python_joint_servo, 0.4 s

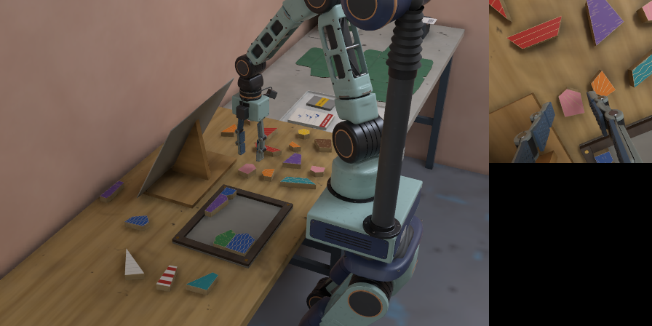R joints 33 21 14 122 -7 39 -94, 401 -131 74, -1 2 -100, -99 17 1, 56. Torso joints 368. Base. Camera -345 1352 1086, 39 -75 -54, -89 -46 -1
arm.servo_j([0.572, 0.360, 0.253, 2.129, -0.118, 0.681, -1.646])
arm.gripper.move(0.056)
torso.move(0.368)
base.move(0.000, 0.000, 0.000)

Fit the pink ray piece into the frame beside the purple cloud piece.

arm.servo_j([0.562, 0.373, 0.239, 2.127, -0.139, 0.666, -1.627])
